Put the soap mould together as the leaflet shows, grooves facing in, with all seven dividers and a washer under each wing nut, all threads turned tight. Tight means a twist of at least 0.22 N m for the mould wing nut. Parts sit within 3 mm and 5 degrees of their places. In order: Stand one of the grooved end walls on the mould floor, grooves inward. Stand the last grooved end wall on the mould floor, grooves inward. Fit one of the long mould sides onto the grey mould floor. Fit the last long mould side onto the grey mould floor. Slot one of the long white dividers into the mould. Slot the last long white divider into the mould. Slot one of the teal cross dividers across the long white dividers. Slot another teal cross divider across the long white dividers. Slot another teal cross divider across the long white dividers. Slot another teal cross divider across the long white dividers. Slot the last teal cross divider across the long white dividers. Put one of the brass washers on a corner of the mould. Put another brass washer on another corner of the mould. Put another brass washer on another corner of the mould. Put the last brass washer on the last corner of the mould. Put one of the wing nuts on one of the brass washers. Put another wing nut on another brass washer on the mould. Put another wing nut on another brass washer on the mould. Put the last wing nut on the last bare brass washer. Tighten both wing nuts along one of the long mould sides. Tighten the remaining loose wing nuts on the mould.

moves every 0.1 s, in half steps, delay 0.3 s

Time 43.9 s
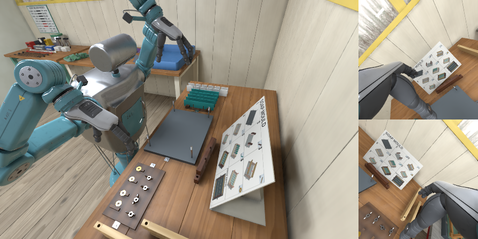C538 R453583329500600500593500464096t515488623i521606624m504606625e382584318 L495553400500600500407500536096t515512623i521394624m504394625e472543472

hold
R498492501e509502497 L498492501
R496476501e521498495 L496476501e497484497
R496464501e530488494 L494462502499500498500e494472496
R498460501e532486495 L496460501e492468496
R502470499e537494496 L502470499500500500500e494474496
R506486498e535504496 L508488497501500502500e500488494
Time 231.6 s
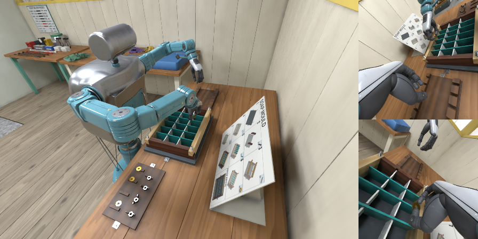C538 R520639429499600500556501583008t518530606i518562608m506544565e457586358 L524624502500600500446500584018t515470624i521437626m504437625e472592579

R567506569499496496500
R545514547
R526514522
R513508506
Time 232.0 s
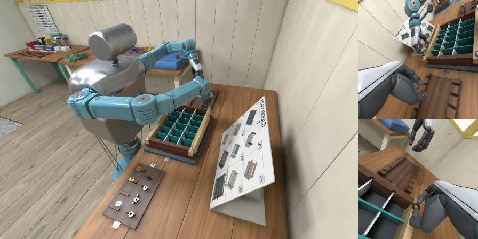C538 R536640448499600500553501585008t518530606i518562608m506544565e468590382 L524624502500600500446500584018t515470624i521437626m504437625e472592579

hold
hold
hold
hold
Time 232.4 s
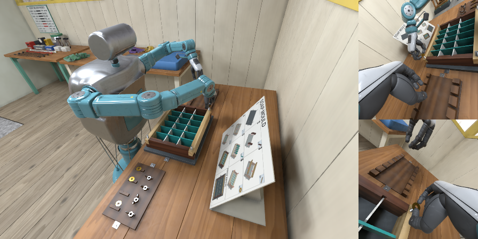C538 R539641450500600500554500584008t518530606i518562608m506544565e469592388 L524624502500600500446500584018t515470624i521437626m504437625e472592579

hold
R502506499t498502499
R501512497502500499500
R501514497
R502510499
R500506500
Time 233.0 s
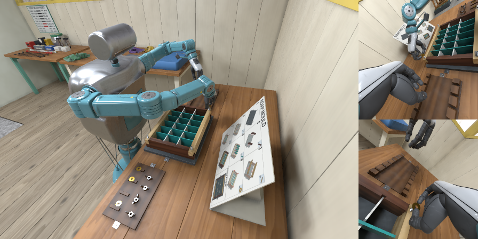C538 R539643449500600500554500584008t517530607i518562608m506544565e469593388 L524624502500600500446500584018t515470624i521437626m504437625e472592579

hold
hold
hold
hold
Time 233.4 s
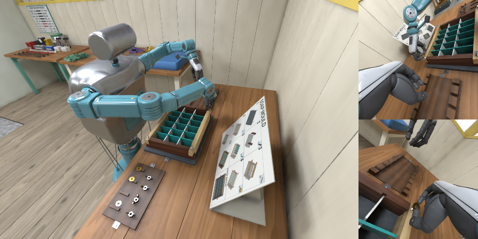C538 R539644449500600500554499584008t517530607i518562608m506544565e469594388 L524624502500600500446500584018t515470624i521437626m504437625e472592579

R500508500
R500516500
R500520500
R500518500
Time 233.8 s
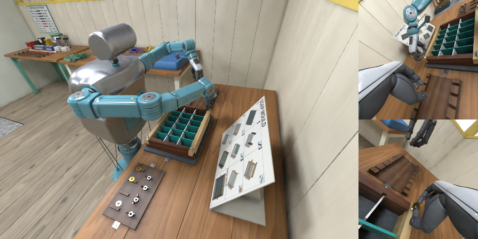C538 R539644449500600500554499584008t517530607i518562608m506544565e469594388 L524624502500600500446500584018t515470624i521437626m504437625e472592579

R500512500
hold
hold
Rt500502498i500496498
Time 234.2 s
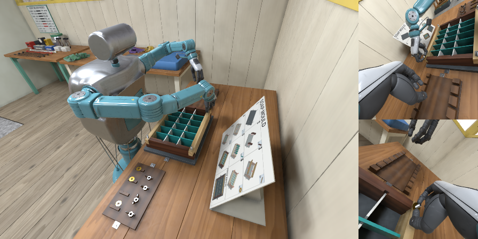C538 R539648449500600500554500584008t517530607i518562608m506544565e469596388 L524624502500600500446500584018t515470624i521437626m504437625e472592579

R500498500t500501500i500499500
Rt500499500i500501500
Rt500498500
Rt500497500i500503500
Rt500494501i499507500m500499503
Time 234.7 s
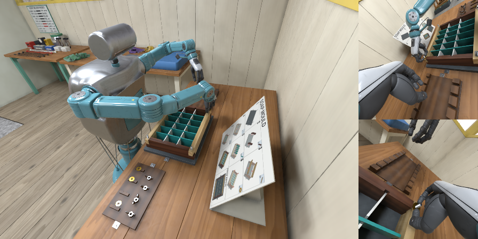C538 R539648449500600500554500584008t517530607i518562608m506544565e469596388 L524624502500600500446500584018t515470624i521437626m504437625e472592579

Rt500494500i499508500m500500506
Ri499506499m500500506
Rt500498499m500500506
hold
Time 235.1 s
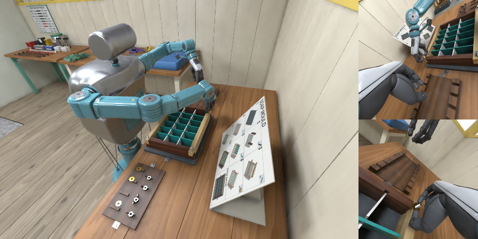C538 R539648449500600500554499584014t516526607i517567608m506544566e469596388 L524624502500600500446500584018t515470624i521437626m504437625e472592579

R500490500m500500503
R499472498
R501450487500502500500
R503434467500506500500e495458474
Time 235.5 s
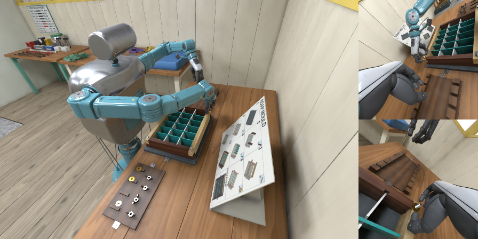C538 R539648449500600500554500584020t517523607i517571607m506543573e469595388 L524624502500600500446500584018t515470624i521437626m504437625e472592579

R505438438501512502500e490458457
R505462406501520502500e481470432
R501486384501524502500
R491496375500526500500
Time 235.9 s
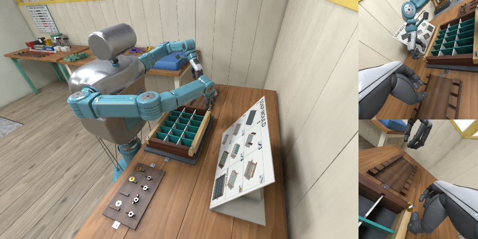C538 R540637445501600500556499583020t517523606i517571607m506544574e468588383 L524624502500600500446500584018t515470624i521437626m504437625e472592579

R473500378500528500500
R453500387500528500500e436480394
R433500397498528501500e425472398
R418500407499528503500e415474404
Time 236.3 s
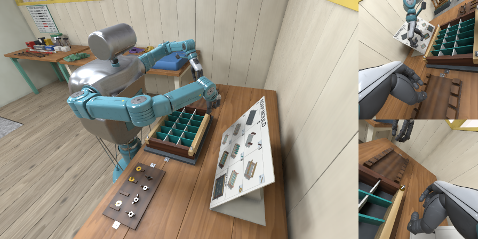C538 R539634421500600501570499572020t517523606i517571607m506544574e460586363 L524624502500600500446500584018t515470624i521437626m504437625e472592579

R406500416501526502500e407480411
R403500419501526502500e402484421
R401500420501526502500e397486432
R403500419499526503500
